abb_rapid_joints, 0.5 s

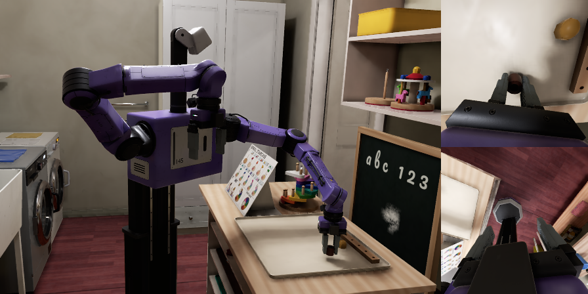R joints 151 48 61 114 -10 -114 95, 386 -175 1258, 0 0 -100, 0 -100 0, 94. L joints 74 55 79 84 -76 -77 3, 526 337 840, 1 0 -100, 77 64 1, 29. Torso joints 831. Base. Camera 1172 -946 1505, -68 71 -21, 72 69 3
T_ROB_R: MoveAbsJ [151.1,47.7,60.8,114.1,-9.8,-114.4,94.8], vmax, fine, tool0;
T_ROB_R: g_MoveTo 94.0;
T_ROB_L: MoveAbsJ [74.3,55.5,79.3,84.3,-75.9,-77.2,2.8], vmax, fine, tool0;
T_ROB_L: g_MoveTo 28.8;
Set_torso [830.8];
Set_base [0.0,0.0,0.0];

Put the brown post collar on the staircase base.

T_ROB_R: MoveAbsJ [151.1,47.6,60.8,114.1,-9.8,-114.4,94.9], vmax, fine, tool0;
T_ROB_L: MoveAbsJ [79.3,82.0,77.1,103.8,-74.9,-79.9,-4.2], vmax, fine, tool0;
T_ROB_L: g_MoveTo 0.0;
